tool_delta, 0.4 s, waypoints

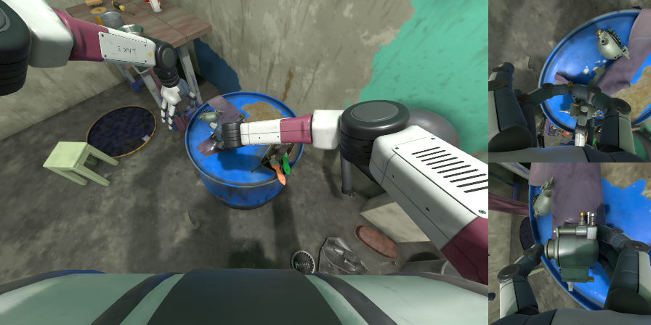R -91 566 440, -27 75 60, 78 54 -32, 80, tips 0 -50 145, 23 47 147, 0 47 147, -23 47 147. L -235 491 491, 0 100 8, 71 -6 70, 3, tips 0 12 129, 23 -87 140, 0 -8 131, -23 -86 141. Camera 665, 0 88 47, 100 0 0

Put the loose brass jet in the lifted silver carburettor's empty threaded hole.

R495496495523511515485t500530496i500481498m500482499r500483499 L500500500500500500497t500497498i500500500m500504498r500500500
